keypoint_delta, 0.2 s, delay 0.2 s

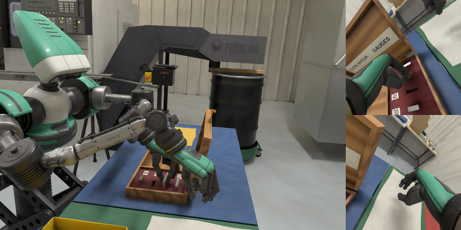R 84 383 631, 5 100 -1, 97 -5 -22, 17, tips 15 31 124, 24 62 125, 6 63 125, -10 40 66, -22 39 59. L -1 441 821, 6 100 -1, -100 6 4, 4, tips 15 -35 124, 24 -53 126, 6 -55 125, -10 -42 56, -22 -42 51. Base. Camera 1344, 1 27 96, 100 -5 0

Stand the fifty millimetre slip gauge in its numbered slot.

R500500500504499500495500502t500500500i500500500m501500500r500500499l500500500 L501509501503500499494500499t502484495i497508497m500506497r500500501l500500500 B500500500
